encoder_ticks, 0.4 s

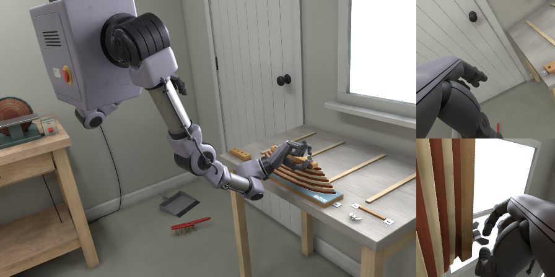R joints 12 -2 40 -140 -71 105, 551 -299 131, 44 -88 -16, 60 16 78, 8, tips 15 30 108, 22 62 109, 5 45 69, -11 40 61, -27 39 55. L joints 4 31 130 26 -92 19, 459 354 294, 1 0 -100, -100 1 -1, 96, tips 15 12 123, 26 -105 124, 5 -106 125, -16 -106 122, -39 -100 104. Torso joints 657. Base. Camera -357 -947 661, 56 75 -36, 76 -63 -13
2190,2020,2498,452,1246,3246,8,15,30,108,22,62,109,5,45,69,-11,40,61,-27,39,55,2096,2402,3524,2343,1002,2259,96,15,12,123,26,-105,124,5,-106,125,-16,-106,122,-39,-100,104,657,0,0,2048

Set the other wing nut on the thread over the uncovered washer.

2098,2017,2698,491,1382,3175,7,15,31,108,22,62,110,5,43,73,-11,40,66,-27,38,59,2095,2399,3525,2341,1000,2258,96,15,12,123,26,-105,124,5,-106,125,-16,-106,122,-40,-100,104,657,0,0,2048
